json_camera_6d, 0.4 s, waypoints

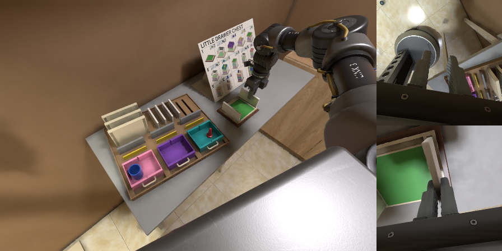R 310 -146 837, 1 61 79, 76 -52 39, 7. L -496 118 286, 0 61 80, 9 -79 60, 26. Base. Camera 646, 0 -61 -79
{"right": {"position": [0.310, -0.146, 0.837], "rotation": [-0.649, -0.600, 0.468, 0.761, -0.516, 0.393], "gripper": 0.007}, "left": {"position": [-0.496, 0.118, 0.286], "rotation": [-0.996, -0.069, 0.055, 0.088, -0.792, 0.604], "gripper": 0.026}, "base": [0.000, 0.000, 0.000]}

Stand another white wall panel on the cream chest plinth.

{"right": {"position": [0.309, -0.143, 0.840], "rotation": [-0.649, -0.608, 0.458, 0.761, -0.516, 0.394], "gripper": 0.000}, "left": {"position": [-0.496, 0.118, 0.286], "rotation": [-0.996, -0.069, 0.055, 0.088, -0.792, 0.604], "gripper": 0.026}, "base": [0.000, 0.000, 0.000]}
